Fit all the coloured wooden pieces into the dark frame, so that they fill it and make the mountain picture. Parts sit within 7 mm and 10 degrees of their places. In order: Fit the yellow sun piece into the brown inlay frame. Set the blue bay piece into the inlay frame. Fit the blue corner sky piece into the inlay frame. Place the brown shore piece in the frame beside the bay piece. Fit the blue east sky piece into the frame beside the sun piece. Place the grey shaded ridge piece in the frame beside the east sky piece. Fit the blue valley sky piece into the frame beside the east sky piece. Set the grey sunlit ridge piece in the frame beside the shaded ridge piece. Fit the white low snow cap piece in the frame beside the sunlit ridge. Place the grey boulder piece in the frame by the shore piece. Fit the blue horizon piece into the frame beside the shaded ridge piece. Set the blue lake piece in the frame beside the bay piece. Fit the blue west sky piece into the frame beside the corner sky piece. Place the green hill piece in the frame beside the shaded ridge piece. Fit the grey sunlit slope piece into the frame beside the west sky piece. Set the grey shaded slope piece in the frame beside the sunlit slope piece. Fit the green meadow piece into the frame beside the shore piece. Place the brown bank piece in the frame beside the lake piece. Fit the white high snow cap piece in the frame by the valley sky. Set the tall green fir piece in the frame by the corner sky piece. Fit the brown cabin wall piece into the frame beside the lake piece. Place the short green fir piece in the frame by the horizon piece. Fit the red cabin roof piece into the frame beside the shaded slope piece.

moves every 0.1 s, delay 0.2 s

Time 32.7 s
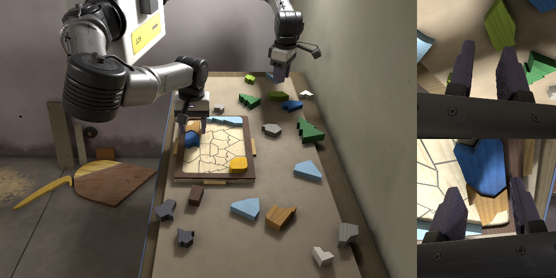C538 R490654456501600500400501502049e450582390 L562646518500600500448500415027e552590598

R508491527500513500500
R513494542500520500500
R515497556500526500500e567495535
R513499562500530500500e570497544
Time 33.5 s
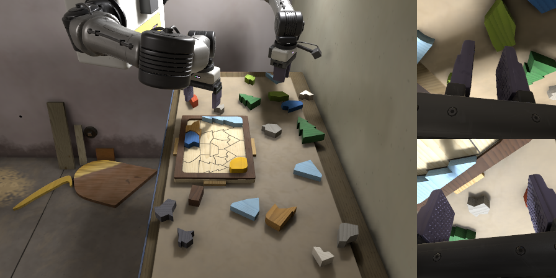C538 R497647486500600499414501550082e484577409 L562646518500600500448500415027e552590598

R484505564501532500500
R479505562500532500500
R477505556500529500500
R479504548500525500500
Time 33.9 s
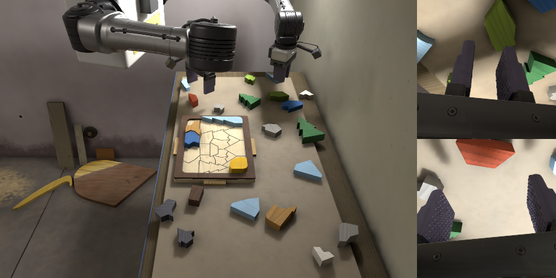C538 R494649513500600500445500583082e505582435 L562646518500600500448500415027e552590598

R485503533501517500500
R491501518501510500500
R496500507
R499500502500501500500
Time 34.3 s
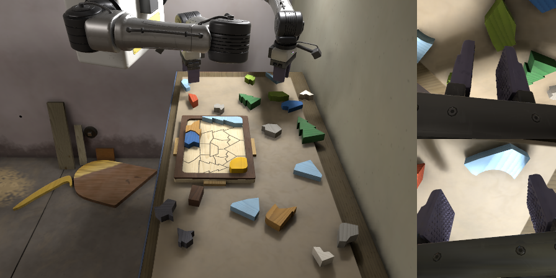C538 R486651533500600500477500597082e514589459 L562646518500600500448500415027e552590598

hold
hold
hold
R498503499500501500500
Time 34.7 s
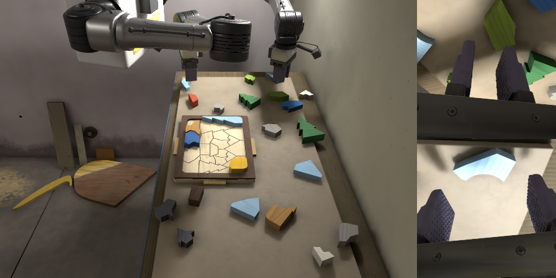C538 R485651535500600500480500598082e514589461 L562646518500600500448500415027e552590598

R494507499e500503504
R486511498500502500500e501507505
R481513497500504500500e501511506
R483512496e500511506
R490509498500502500500e500508504
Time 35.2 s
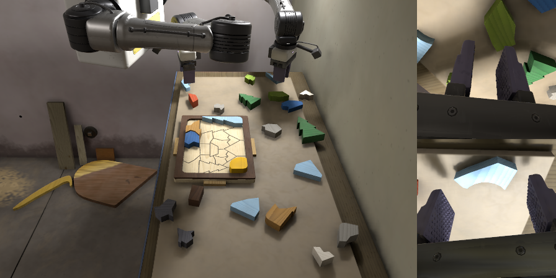C538 R481655535500600500483500599082e515592463 L562646518500600500448500415027e552590598

R496510499e500508501
R499511500e500506501
R500509500e500504501
R500505500e500503500
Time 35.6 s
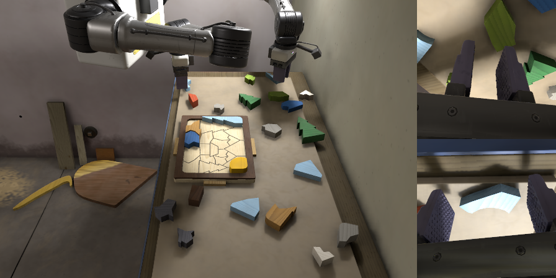C538 R477658534500600500486500599082e515595464 L562646518500600500448500415027e552590598

R500502500
hold
hold
R500500500500500500484
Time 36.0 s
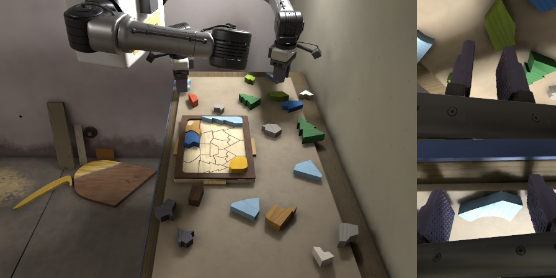C538 R477661534500600500486500599082e515596464 L562646518500600500448500415027e552590598

hold
hold
hold
hold
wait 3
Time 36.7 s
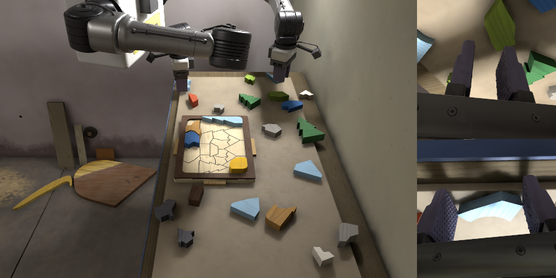C538 R477661534500600500486500599072e515596464 L562646518500600500448500415027e552590598

R500500500500500500494
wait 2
R500496500
R500491500
R500484500
R501478499
R503476495500502500500
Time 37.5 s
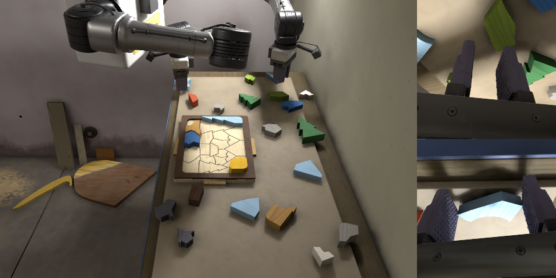C538 R477659534500600500486500599071e515595464 L562646518500600500448500415027e552590598

R506477489500504500500
R512482476500509500500
R519487463500513500500
R525492450500517500500
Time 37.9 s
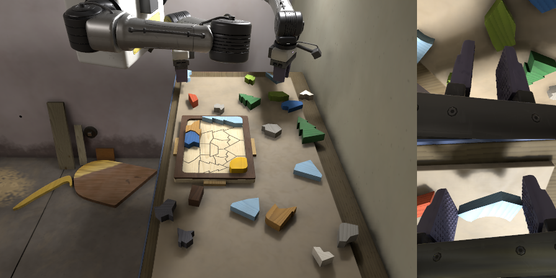C538 R478650532500600500488500599071e514589460 L562646518500600500448500415027e552590598

R528495444500520500500e467490429
R528498441499521500500e461491431
R528500441499521500500e456495437
R527501440500521500500e451495442
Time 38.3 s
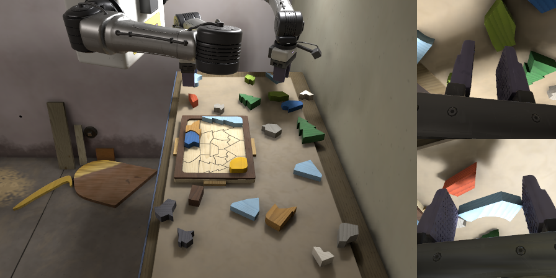C538 R488646513500600500512500599071e505585434 L562646518500600500448500415027e552590598

R525501440500522500500e449497448
R524499439499522499500
R524500439499521500500
R522500438500521500500
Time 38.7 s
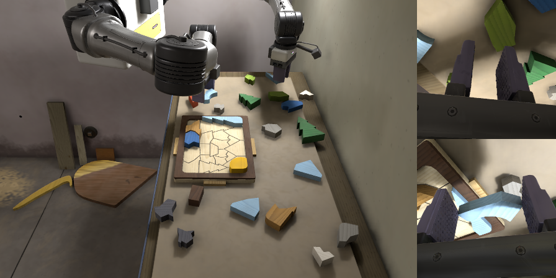C538 R499646488500600500542500591071e484582409 L562646518500600500448500415027e552590598

R521500437500521500500
R520501437499521500500e458500479
R519502438499521500500e465499485
R517503443499519500500
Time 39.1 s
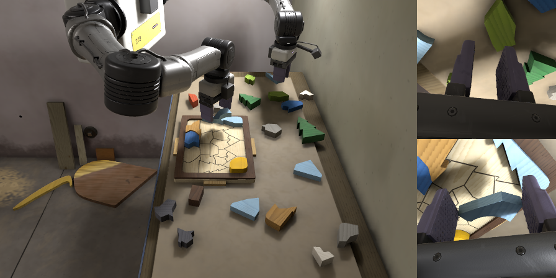C538 R509646458500600501570500571071e459583393 L562646518500600500448500415027e552590598

R514504451499516499500
R509507467499511499500
R505508482500506500500
R503510493500502500500
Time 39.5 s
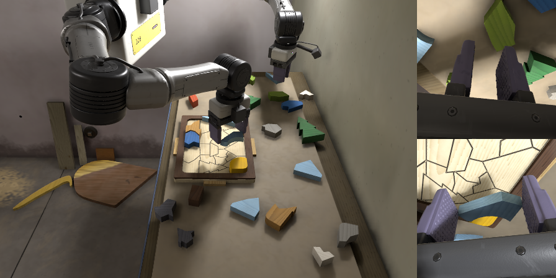C538 R515647436500600500586500551071e449585389 L562646518500600500448500415027e552590598

R502510499
R500507501
R500504501
hold
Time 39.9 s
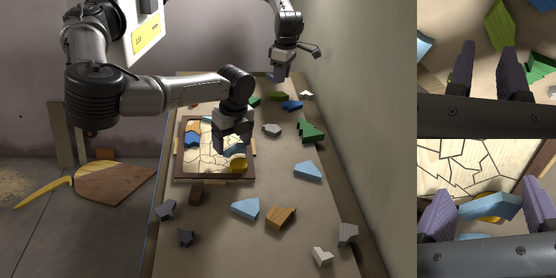C538 R516651433500600500588500548071e449586389 L562646518500600500448500415027e552590598

hold
R500500500
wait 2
R500501500500501500500
R500502500
R500504500
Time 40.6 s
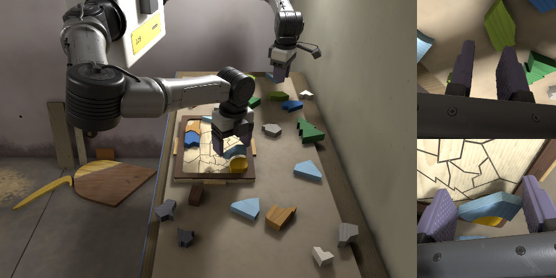C538 R516652433500600500588500548071e450587389 L562646518500600500448500415027e552590598

R500506501
R500509501
R500511500
R500510500
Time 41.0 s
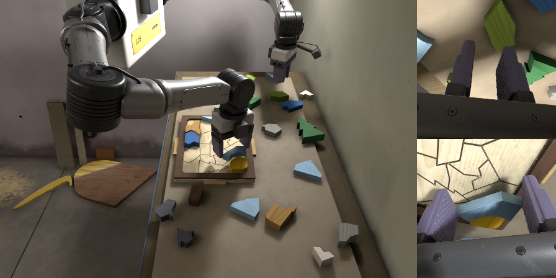C538 R516653433500600500588500547071e450587389 L562646518500600500448500415027e552590598

R500508500
R501505499500501500500
R502503498500503500510
R501501498500502500505
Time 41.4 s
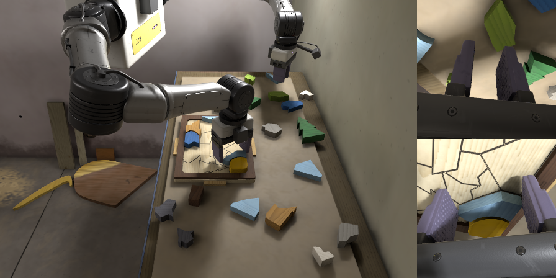C538 R516657433500600500588500547071e451589390 L562646518500600500448500415027e552590598

R500500499500501500500
hold
hold
hold
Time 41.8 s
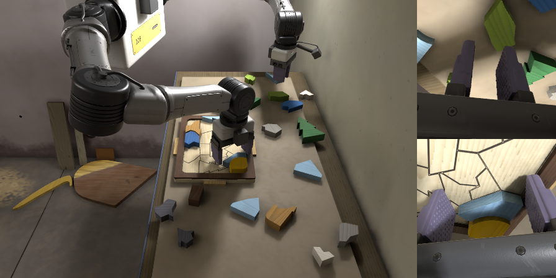C538 R517658432500600500589500545081e451589390 L562646518500600500448500415027e552590598

hold
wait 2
R500497500
R500492500
R501486500e499491500
